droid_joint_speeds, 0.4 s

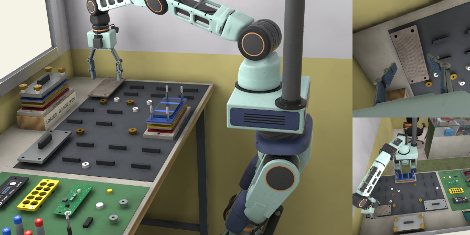R joints 14 68 -24 42 23 73 -119, 667 -258 60, 0 -1 -100, -100 1 0, 97. Torso joints 392. Base. Camera -194 1584 776, 27 -87 -41, -96 -28 -5

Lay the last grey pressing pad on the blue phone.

[0.00, 0.01, 0.01, 0.01, 0.00, -0.02, -0.02, 0.29, 0.000, 0.000, 0.000, 0.000]
